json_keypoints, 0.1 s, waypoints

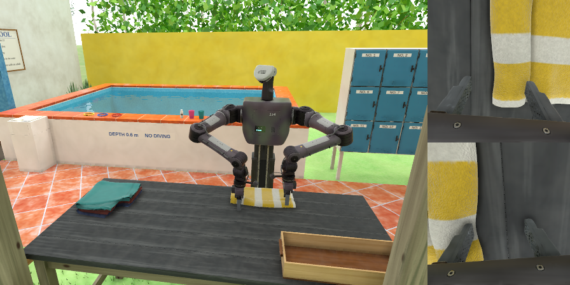R 410 -131 21, 0 0 -100, 100 1 0, 69. L 374 129 56, -3 0 -100, -100 0 3, 73. Base. Camera 1828 -47 898, -93 -15 -34, -16 99 -1
{"right": {"points": [410.5, -130.8, 140.6, 365.2, -131.4, 20.8, 454.7, -130.9, 20.4]}, "left": {"points": [377.8, 128.9, 176.0, 327.2, 128.9, 57.7, 420.2, 129.0, 54.5]}, "base": [0.0, 0.0, 0.000]}

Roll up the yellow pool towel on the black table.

{"right": {"points": [408.5, -130.5, 139.4, 364.9, -131.8, 19.0, 454.5, -131.3, 19.8]}, "left": {"points": [363.0, 128.5, 172.3, 309.6, 128.6, 55.2, 402.4, 128.7, 49.8]}, "base": [0.3, 0.0, 0.000]}
